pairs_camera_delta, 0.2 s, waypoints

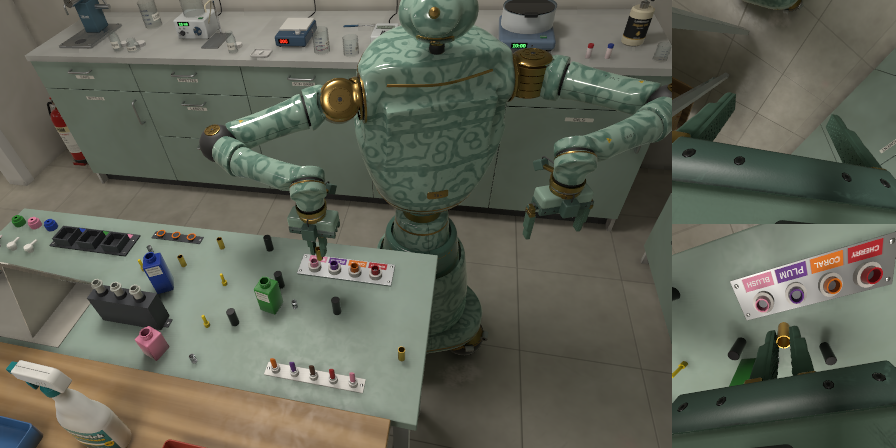R -43 64 1161, 9 71 70, 96 13 -25, 15. L 503 12 1103, 10 72 69, 99 -15 2, 110. Base. Camera 952, -9 -72 -69

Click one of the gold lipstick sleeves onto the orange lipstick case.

R: position x=+52 y=+0 z=+3 rotation rx=+0.0 ry=-0.6 rz=-0.6 grip=-7 | L: position x=+0 y=+0 z=+0 rotation rx=+0.0 ry=+0.0 rz=+0.0
